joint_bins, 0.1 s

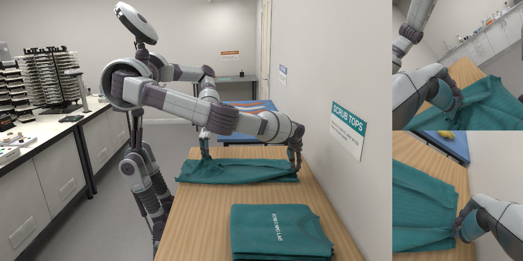R joints 84 24 -99 64 91 -45 -30, 813 -60 59, 2 -24 -97, 41 89 -21, 0, tips 21 46 153, 30 63 155, 4 58 152. L joints 86 55 -122 132 60 -10 -8, 327 12 110, 1 -32 -95, -1 95 -32, 0, tips 17 -49 153, 30 -58 153, 5 -63 154. Torso joints 559. Base. Camera 482 -1335 763, -13 93 -35, 99 12 -7

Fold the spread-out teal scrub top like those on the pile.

128 128 128 128 128 128 129 0 128 128 128 128 128 128 128 128 128 128 128 127 128 128 129 128 0 128 128 128 128 128 128 128 128 128 128 128 128 128
